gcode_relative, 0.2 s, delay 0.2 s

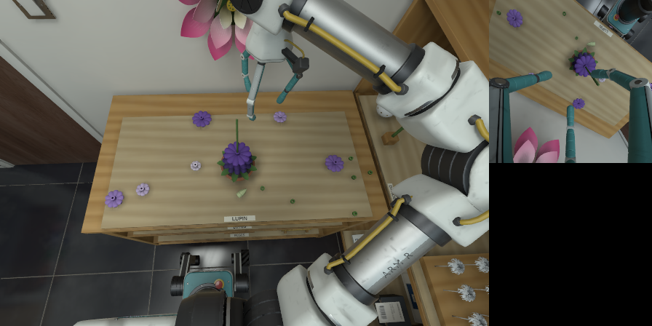R 534 -211 1143, 0 1 -100, -6 100 1, 81, tips 0 -45 199, 42 24 200, -41 24 200. Base. Camera 175 -148 1587, 40 -3 -91, -4 -100 2

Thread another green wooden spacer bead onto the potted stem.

G91 G1 X13.6 Y-34.8 Z-32.1 A0.1 B0.0 C-3.8 S45.7
M100 (thumb) 0.0 7.7 0.0
M100 (index) -6.7 -3.7 0.0
M100 (middle) 6.7 -3.7 0.0
